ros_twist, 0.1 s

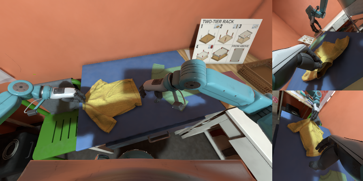R 393 -65 913, 0 0 -100, 50 87 0, 47, tips 15 16 124, 21 78 125, 4 78 125. L 415 290 845, 10 -33 -94, -27 90 -34, 0, tips 14 -44 124, 21 -51 126, 4 -48 126. Base. Head 0 55. Camera 154 0 1315, 57 0 -82, 0 -100 0

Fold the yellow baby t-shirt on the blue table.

right_twist: {linear: {x: 0.000, y: 0.000, z: 0.000}, angular: {x: 0.00, y: 0.00, z: 0.00}}
right_gripper: {position: 0.047}
right_thumb: {thumb_x: 0.000, thumb_y: 0.000, thumb_z: 0.000}
right_index: {index_x: 0.000, index_y: 0.000, index_z: 0.000}
right_middle: {middle_x: 0.000, middle_y: 0.000, middle_z: 0.000}
left_twist: {linear: {x: -0.021, y: 0.070, z: -0.080}, angular: {x: -0.47, y: -0.09, z: 0.00}}
left_gripper: {position: 0.000}
left_thumb: {thumb_x: 0.000, thumb_y: 0.000, thumb_z: 0.000}
left_index: {index_x: 0.000, index_y: 0.000, index_z: 0.000}
left_middle: {middle_x: 0.000, middle_y: 0.000, middle_z: 0.000}
cmd_vel: {linear: {x: 0.000, y: 0.000}, angular: {z: 0.00}}
head: {pan: 0.00, tilt: 0.00}
